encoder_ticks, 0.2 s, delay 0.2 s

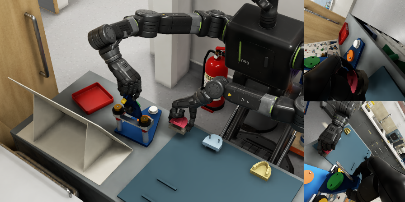R joints 117 29 -85 39 126 -97 -77, 614 -227 229, 17 1 -99, -8 100 0, 20, tips 15 23 124, 15 70 125, 6 45 63, -10 43 56, -22 42 51. L joints 103 18 -91 102 73 -51 -4, 492 -95 61, 43 1 -90, -5 100 -1, 41, tips 15 -8 125, 15 -84 125, 6 -45 63, -10 -41 57, -22 -41 51. Torso joints 213. Base. Camera 1465 540 1293, -57 -45 -69, -60 80 -2
3378,2379,1079,2496,3478,950,1167,20,15,23,124,15,70,125,6,45,63,-10,43,56,-22,42,51,3221,2255,1018,3207,2875,1465,2005,41,15,-8,125,15,-84,125,6,-45,63,-10,-41,57,-22,-41,51,213,0,0,2048

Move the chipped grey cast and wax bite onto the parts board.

3375,2380,1079,2497,3478,951,1165,5,18,46,117,18,47,118,6,45,63,-10,42,56,-21,42,51,3190,2332,988,3277,2841,1496,2003,26,16,-26,123,16,-65,123,6,-45,62,-10,-42,56,-21,-41,52,213,0,0,2048
